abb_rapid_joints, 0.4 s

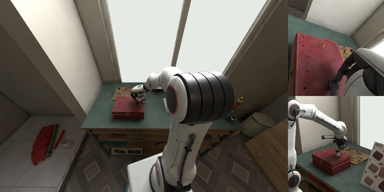R joints 11 5 119 35 42 -89, 585 7 115, 1 -1 -100, 83 56 0, 12, tips 25 43 155, 25 88 157, 9 64 89, -14 60 79, -31 60 72. Torso joints 496. Base. Camera 21 131 709, 70 -22 -67, -30 -95 0
MoveAbsJ [11.1,5.0,119.3,34.6,41.9,-89.2], vmax, fine, tool0;
g_MoveTo 11.5;
Set_thumb [24.7,42.9,154.8];
Set_index [25.1,87.5,156.6];
Set_middle [9.2,64.0,88.7];
Set_ring [-14.1,60.4,79.2];
Set_little [-31.1,59.6,71.8];
Set_torso [495.7];
Set_base [0.0,0.0,0.0];

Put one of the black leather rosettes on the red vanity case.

MoveAbsJ [11.1,5.7,119.9,36.3,40.8,-90.6], vmax, fine, tool0;
g_MoveTo 0.0;
Set_thumb [24.7,47.8,153.2];
Set_index [25.9,82.6,154.6];
Set_middle [9.2,64.0,88.6];
Set_ring [-14.2,60.1,79.3];
Set_little [-30.6,59.5,71.8];
